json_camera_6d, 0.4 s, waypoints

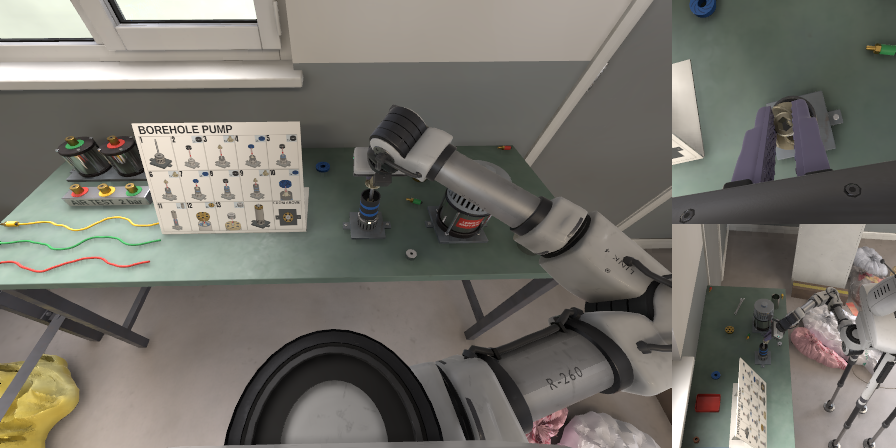R 91 -117 597, 0 5 100, 100 0 0, 14. Base. Camera 596, 0 -63 -78
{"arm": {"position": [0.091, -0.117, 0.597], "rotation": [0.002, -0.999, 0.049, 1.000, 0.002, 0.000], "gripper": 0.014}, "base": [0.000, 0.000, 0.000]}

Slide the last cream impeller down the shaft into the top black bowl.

{"arm": {"position": [0.091, -0.121, 0.610], "rotation": [0.015, -0.999, 0.052, 1.000, 0.015, -0.008], "gripper": 0.000}, "base": [0.000, 0.000, 0.000]}
